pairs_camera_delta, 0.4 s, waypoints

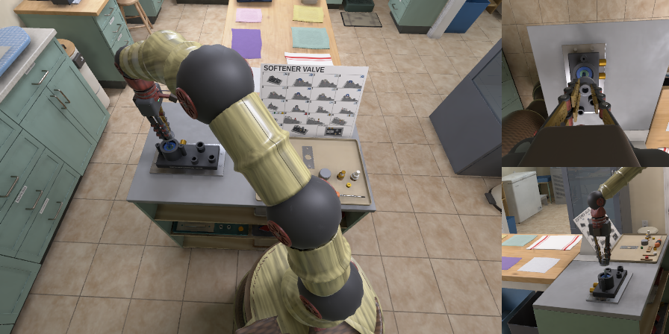R -307 -130 866, 1 52 86, 4 -85 52, 23. Camera 861, 1 -52 -86

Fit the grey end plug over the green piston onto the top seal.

position x=-13 y=+8 z=+9 rotation rx=+0.1 ry=-0.3 rz=+0.4 grip=-4
